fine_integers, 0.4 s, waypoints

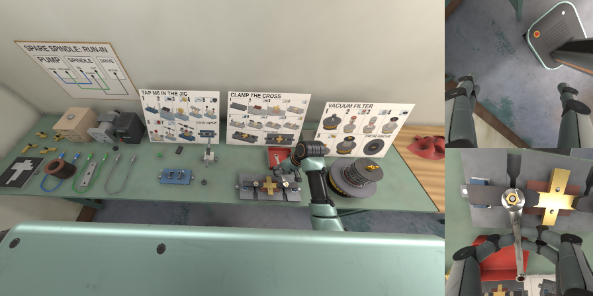R 417 -277 928, 4 9 -99, -13 99 9, 8, tips 0 -14 130, 12 10 131, -12 10 131. L 108 330 832, 0 0 -100, -64 -77 0, 126, tips 0 75 145, 12 -74 147, -12 -74 147. Base. Camera 121 3 1609, 54 2 -84, 3 -100 0
41742,-27701,92840,-2052,30848,1370,756,0,-1429,13004,1151,1049,13081,-1151,1025,13081,10843,33037,83208,29512,-10734,-8,12610,0,7511,14546,1152,-7407,14654,-1152,-7407,14654,0,0,0

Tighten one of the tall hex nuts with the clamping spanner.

41722,-30449,92829,5145,30244,1105,0,0,-424,12427,1152,170,12583,-1151,142,12504,10853,33029,83211,29524,-10739,-10,12610,0,7516,14543,1152,-7410,14652,-1152,-7410,14652,6,0,0
